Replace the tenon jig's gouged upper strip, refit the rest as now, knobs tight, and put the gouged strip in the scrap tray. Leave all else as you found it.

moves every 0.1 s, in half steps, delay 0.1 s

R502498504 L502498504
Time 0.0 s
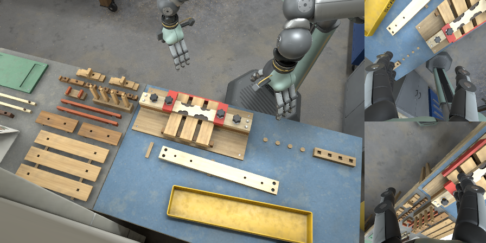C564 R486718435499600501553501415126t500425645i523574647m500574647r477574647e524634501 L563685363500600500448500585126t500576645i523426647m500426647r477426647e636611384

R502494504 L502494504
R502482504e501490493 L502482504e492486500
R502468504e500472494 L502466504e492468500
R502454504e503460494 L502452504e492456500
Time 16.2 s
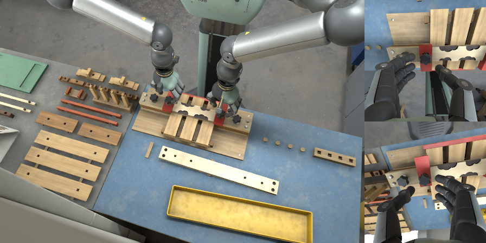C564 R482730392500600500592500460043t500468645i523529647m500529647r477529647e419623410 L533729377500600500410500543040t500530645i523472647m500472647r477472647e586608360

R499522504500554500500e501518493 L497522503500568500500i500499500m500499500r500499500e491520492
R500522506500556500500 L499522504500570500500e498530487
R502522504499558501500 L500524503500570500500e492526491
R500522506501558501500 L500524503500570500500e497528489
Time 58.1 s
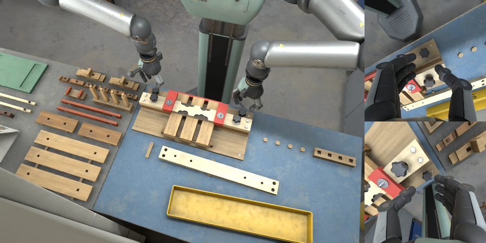C564 R465738414500600500442500581041t500470645i523528646m500528646r477528646e400638430 L558737387500600500559500419040t500530645i523473646m500472647r477473647e615633357

R502496480500604500500 L488496484500602500500e492492500
R502500480501604501500 L488500484500602500500e493494499
R500500482501604501500 L489500485500602500500e490496499
R502498480499604501500 L489498485499602499500e493494496
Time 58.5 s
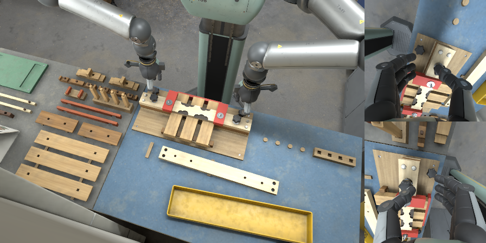C564 R465737410500600500516499599041t500470645i523528646m500528646r477528646e401637429 L555736383500600500487500401040t500530645i523473646m500472647r477473647e614630357

R502498483499604501500 L489498485499602499500e493494496
R500500482500606500500 L488498484500604500500e493494499
R500500482500604500500 L489500485500602500500e489492501
R502498480501604501500 L488500484500600500500
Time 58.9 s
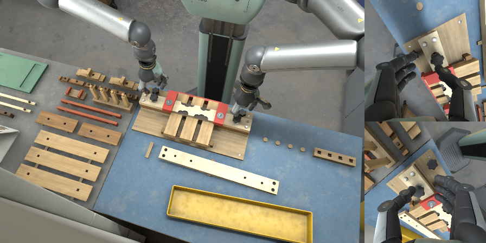C564 R465737405500600500581500558041t500470645i523528646m500528646r477528646e402637427 L552736379500600500421500438040t500530645i523473646m500472647r477473647e612629357

R502498480501604501500e509488487 L488498484500602500500
R502498480500604500500e511480488 L489498482500604500500
R500498482499602501500e509492490 L491500486500600500500
R501502484500604500500e505506494 L492504488500600500500
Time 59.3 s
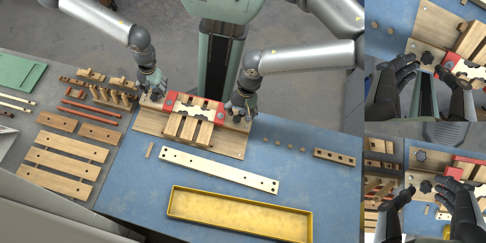C564 R465737400500600500599500485041t500470645i523528646m500528646r477528646e403635425 L549736375500600500401500510040t500530645i523473646m500472647r477473647e610627356

R502508489500606500500e503512494 L494508492499602499500
R503514494500606500500e503514494 L497512497499602499500
R501518499500604500500 L499518501501600499500
R500520503501602501500 L501520501501598499500
